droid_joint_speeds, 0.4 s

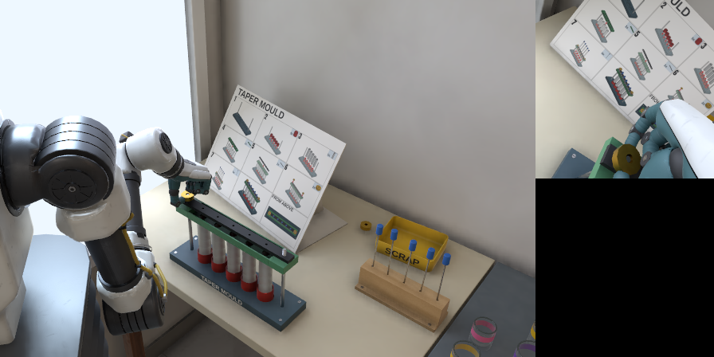R joints 4 6 116 -21 -94 44, 411 -331 950, 1 1 -100, 65 -76 0, 12, tips 17 28 107, 18 65 108, 6 44 63, -10 41 57, -22 41 52. Torso joints 431. Base. Camera -649 -319 1729, 81 -15 -56, -17 -98 1

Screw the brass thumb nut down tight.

[0.18, -0.15, -0.27, -0.39, -0.26, 0.56, 0.83, -0.005, -0.023, 0.005, -0.003, 0.022, 0.005, 0.000, -0.002, 0.003, 0.003, -0.003, 0.000, 0.000, 0.000, 0.000, 0.000, 0.000, 0.000, 0.000]
